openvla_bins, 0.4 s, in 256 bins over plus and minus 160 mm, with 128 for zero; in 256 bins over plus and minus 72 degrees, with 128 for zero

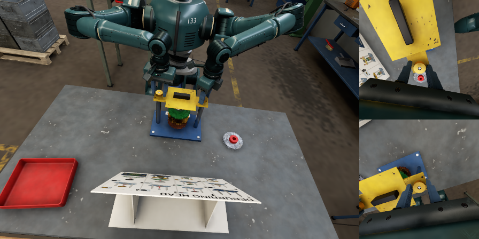R -84 -113 715, -11 61 78, -97 -22 3, 36. L 103 -89 723, -12 62 77, 57 -60 56, 37. Base. Camera 713, 12 -62 -78

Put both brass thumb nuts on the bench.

128 128 128 119 177 191 84 128 128 128 119 177 190 85 128 128 128
